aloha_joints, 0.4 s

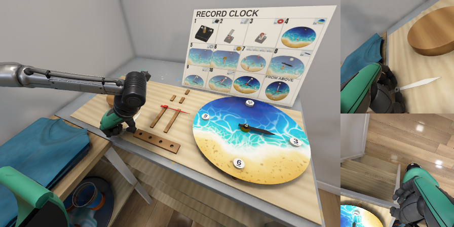R joints 127 124 -94 132 -66 91 -51, 338 -346 117, 40 82 -40, -17 -37 -92, 14, tips 15 32 125, 21 62 126, 4 62 126, -12 61 122, -28 64 109. L joints 140 65 -135 132 81 -107 161, 384 324 4, 0 0 -100, 18 -98 0, 9, tips 17 -30 106, 18 -64 107, 6 -43 74, -10 -40 66, -22 -39 59. Torso joints 150. Base. Head 23 32. Camera 190 35 370, 62 33 -71, 38 -92 -10
[2.440, 1.127, -2.358, 2.301, 1.414, -1.859, 2.815, 0.09, 0.017, -0.030, 0.106, 0.018, -0.064, 0.107, 0.006, -0.043, 0.074, -0.010, -0.040, 0.066, -0.022, -0.039, 0.059, 2.217, 2.167, -1.639, 2.310, -1.149, 1.590, -0.895, 0.15, 0.015, 0.032, 0.125, 0.021, 0.062, 0.126, 0.004, 0.062, 0.126, -0.012, 0.061, 0.122, -0.028, 0.064, 0.109, 0.150, 0.000, 0.000, 0.000, 0.399, 0.559]

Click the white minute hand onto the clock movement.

[2.439, 1.127, -2.358, 2.299, 1.413, -1.857, 2.814, 0.01, 0.017, -0.035, 0.106, 0.018, -0.058, 0.107, 0.006, -0.043, 0.074, -0.010, -0.040, 0.066, -0.021, -0.039, 0.059, 2.217, 2.166, -1.639, 2.310, -1.149, 1.590, -0.894, 0.15, 0.015, 0.032, 0.125, 0.021, 0.062, 0.125, 0.004, 0.062, 0.126, -0.012, 0.061, 0.122, -0.028, 0.064, 0.109, 0.150, 0.000, 0.000, 0.000, 0.398, 0.559]
